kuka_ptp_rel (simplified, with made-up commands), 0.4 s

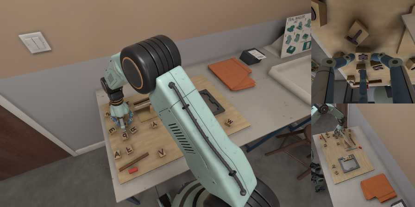R joints -18 44 88 6 56 143, 451 185 45, -27 4 -96, -60 -78 14, 46, tips 0 -31 147, 27 15 147, -27 16 147. Torso joints 287. Base. Camera 41 180 711, 56 -25 -79, -40 -92 0

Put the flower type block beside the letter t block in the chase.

PTP_REL {A1 0.02, A2 0.35, A3 -0.12, A4 0.01, A5 -0.21, A6 -0.04}
GRIP(34.0)
SET_thumb({thumb_x 0.0, thumb_y 5.5, thumb_z -0.9})
SET_index({index_x -6.0, index_y -2.8, index_z -1.9})
SET_middle({middle_x 5.2, middle_y -3.3, middle_z -2.0})
